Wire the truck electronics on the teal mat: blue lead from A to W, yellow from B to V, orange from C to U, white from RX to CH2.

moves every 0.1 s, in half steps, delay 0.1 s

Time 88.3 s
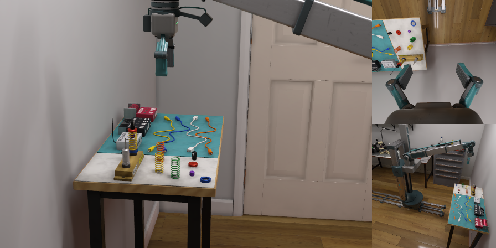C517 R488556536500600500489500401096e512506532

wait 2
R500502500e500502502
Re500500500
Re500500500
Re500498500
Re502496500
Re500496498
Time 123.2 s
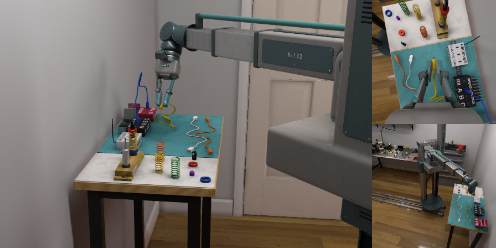C517 R483597635486586451403499525010e506548644

R563378593535476493500
R570386600537474496500
R575394606537472496500
R578402611539470498500
R576412611539468498500
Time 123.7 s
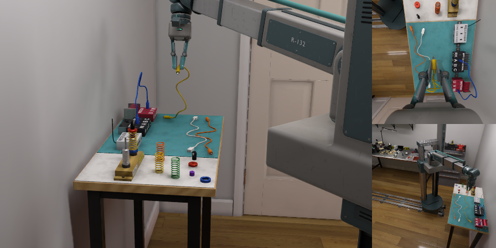C517 R496572655496596473400498509010e512521650

R575420608538464500500
R567430603538462502500
R558442596538460504500
R543456579538458506500
R525470564537456510500
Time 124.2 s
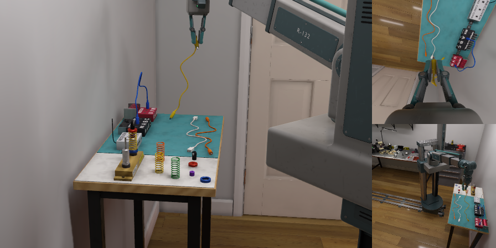C517 R511555677499600499402499483010e523505656

R500486540535452511500
R479502519532450513500
R456520497532448515500
R437536478530446519500
R420552466527444520500
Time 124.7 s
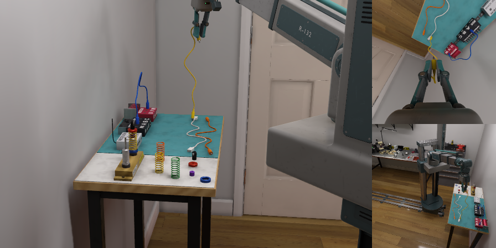C517 R512552685489598519411499454010e529504652

R410564456523444522500
R402580451521446521500
R398592450519446523500
R398606452517448523500
R401618459515450522500
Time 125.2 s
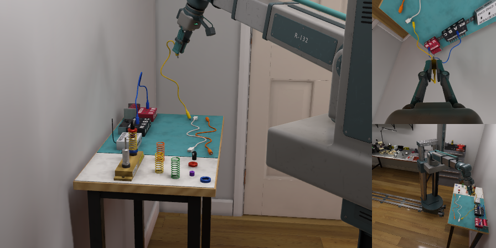C517 R492566677464589527439499421010e526520640

R407630472511454522500
R416640483509456522500
R428644497505460519500
R439644505506464517500
R448632510504468515500
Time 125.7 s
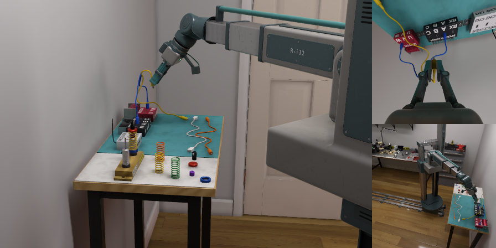C517 R475590671444581520466500406010e520547640

R456618509502474512500
R465590507500478510500
R474564500501484508500
R484538498
R492522497
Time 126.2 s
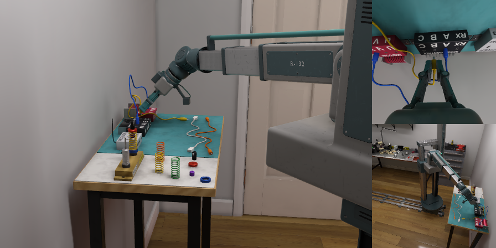C517 R464616672433574508487500401010e516570647

R498512500500498500500
R500506500
hold
R500500500
hold
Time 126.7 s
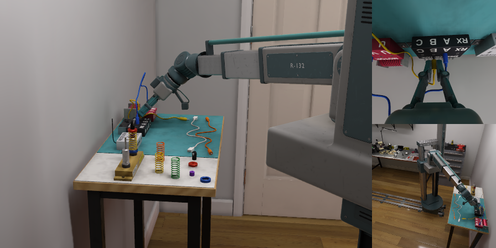C517 R463619672432573507489500401010e516573648

hold
hold
hold
hold
hold
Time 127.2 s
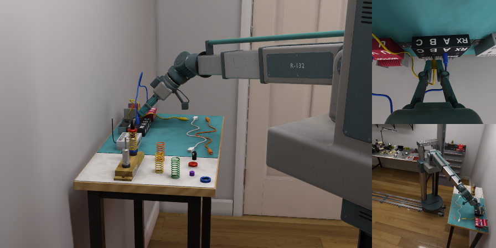C517 R463618672432573507489500401010e515573648

hold
R500504500
R500506500
R500508500502500502500
R500510500
R498516500500500498500
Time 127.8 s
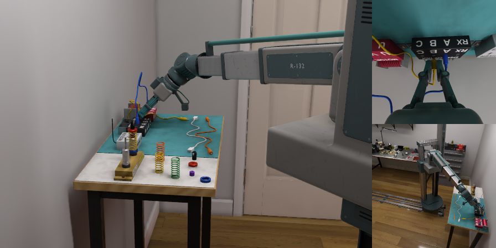C517 R463619672432573507489500401010e516573648

R498524502499500496500
R498530502499500494500
R498538500499500492500
R498542502
R498542502498498490500
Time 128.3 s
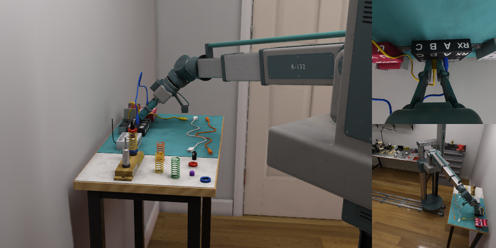C517 R463621672432573508489500401010e515575648

R498540502
R498532502497498491500
R498520500499500496500
R500508500500500500500
R500502500
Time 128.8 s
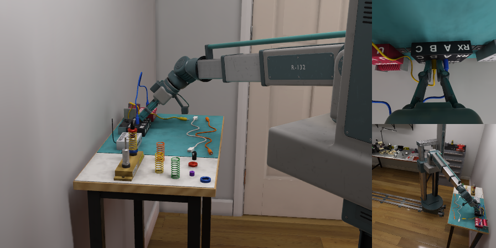C517 R463622672432573507489500401010e515577648

R500498500500498500500
R500496500
hold
hold
R500496500500500502510
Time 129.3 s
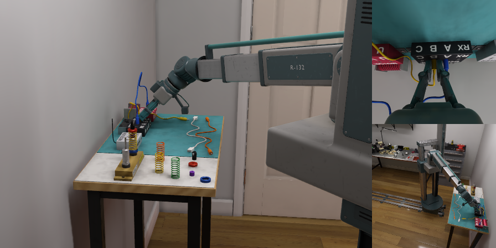C517 R463622672432573507490500401010e516576648

R500496500500500502506
hold
hold
hold
hold
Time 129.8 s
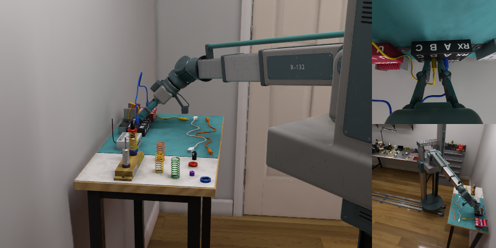C517 R463622672432573507490500401017e516576648

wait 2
R506496499
R510490500
R520480499
R527472498500500498500
R532464503499498492500
R535460507498496484500
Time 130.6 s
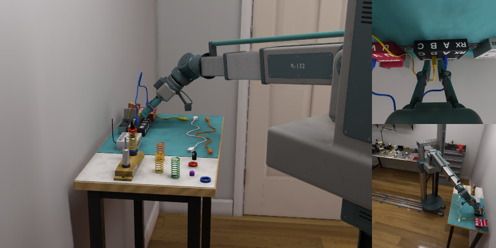C517 R467619672432573507490500401016e518574648

R536458516498494473500
R539460522498492463507
R540460530497490453500
R541462535498488445500
R541466539499488439500
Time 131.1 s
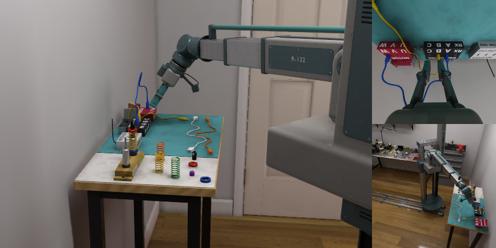C517 R474610676450587503495500400018e517561652

R538470542500488433500
R536478544501488429500
R536488546501488425500
R534500546503488426500
R530512545506486424500
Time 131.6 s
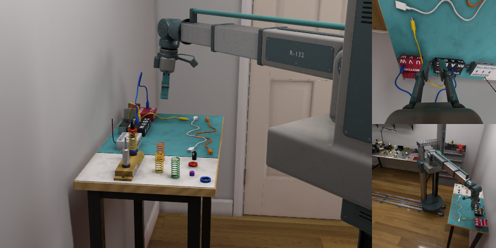C517 R482605685496600500504501400024e502549663

R524524544505488426500
R518534541507488428500
R514542539507492430500
R509546534508492434500
R503548531507494440500
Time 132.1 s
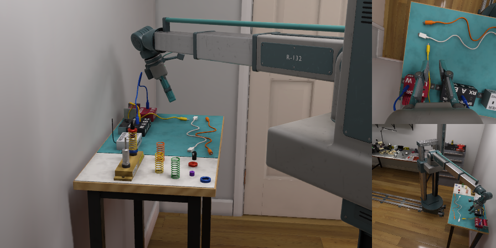C517 R487611693545589506512500401023e480557670

R498548524508496451500
R500542516505498466500
R505538509
R510530503
R510524502
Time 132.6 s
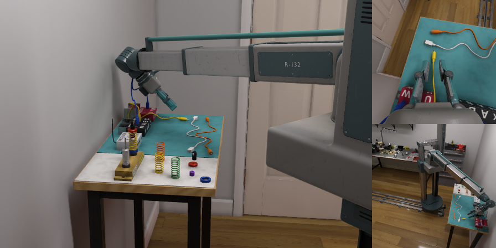C517 R488620697567573510515500401023e466574673

R506514501
hold
hold
hold
R508504503499506508500
R517508507497512518500
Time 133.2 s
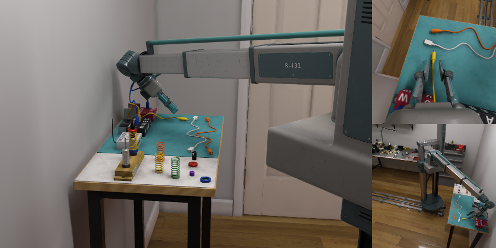C517 R489622697567573510515500401024e467577673

R527516508498518526500
R533520509498518526500
R530526505499512520500
R528530504
R520528501499502504500
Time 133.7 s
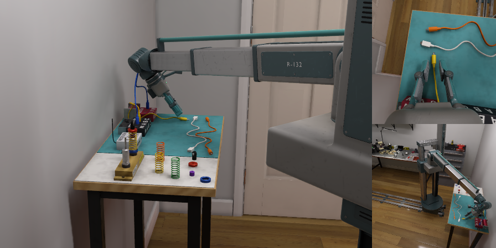C517 R493625699558581503506500400023e477575678

R514522502
R508512501
hold
hold
R502502500500500500476
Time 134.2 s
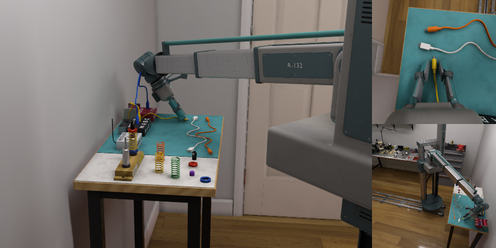C517 R496629699555583502504500400024e480578678

hold
hold
hold
hold
hold
hold
